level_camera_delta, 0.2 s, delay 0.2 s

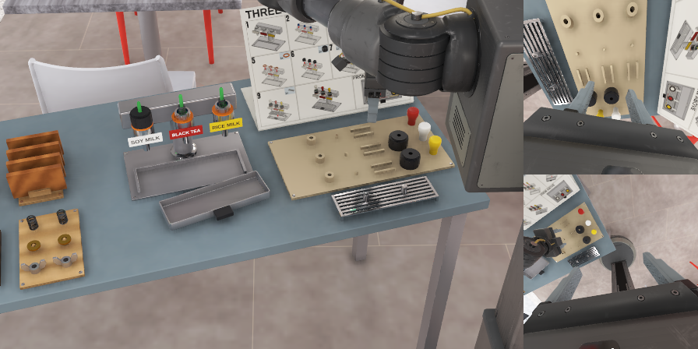R 475 684 1296, 0 100 0, 100 0 0, 110. L 226 1009 1334, 0 100 0, 12 0 99, 57. Base. Camera 1131, -2 67 74, 100 3 0

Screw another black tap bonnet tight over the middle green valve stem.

R500500500 L556529508501466500500 B500500500
